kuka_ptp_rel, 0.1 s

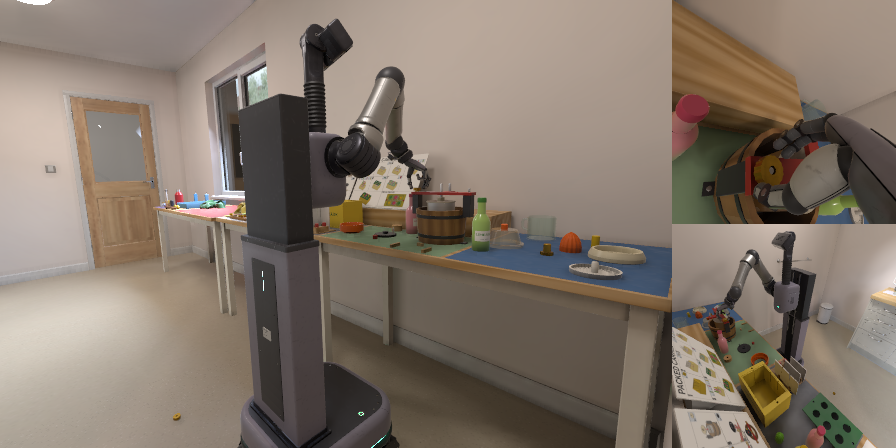R joints 149 -1 29 100 -64 -54 106, 523 -51 949, 0 0 -100, 76 -65 0, 38, tips 12 14 104, 20 64 105, 6 64 105, -8 34 55. Torso joints 682. Base. Camera -587 -796 998, 66 74 -15, 74 -67 -3

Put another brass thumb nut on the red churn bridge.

PTP_REL {A1 -0.64, A2 5.56, A3 0.60, A4 1.16, A5 -2.25, A6 4.42, A7 -10.96}
GRIP(37.5)
